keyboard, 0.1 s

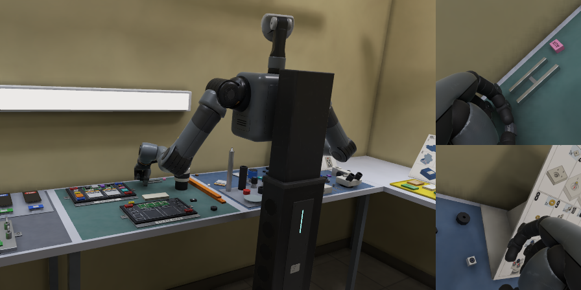R 439 491 2022, 1 100 0, 9 0 100, 16, tips 17 23 108, 26 69 109, 6 44 75, -13 40 67. L -308 584 1681, 0 100 0, 43 1 -90, 1, tips 17 -33 107, 25 -57 109, 6 -44 70, -13 -40 62. Base. Camera 588, 2 21 98, 100 -8 0

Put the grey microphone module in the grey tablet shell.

L> r6 x1 middle 0 0 -2 ring 0 0 -2
